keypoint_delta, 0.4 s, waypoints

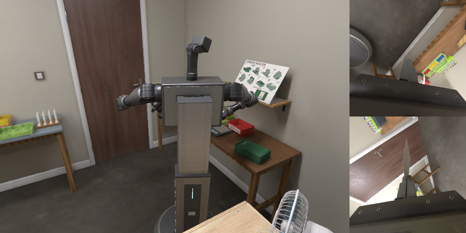R 156 725 1626, -66 39 64, 3 87 -50, 0. L -63 767 1641, 39 85 36, 43 -51 74, 0. Base. Camera 928, 0 41 91, 100 1 0

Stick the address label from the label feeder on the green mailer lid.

R499500500502504499501496504 L499501501501499499502499499 B490501385
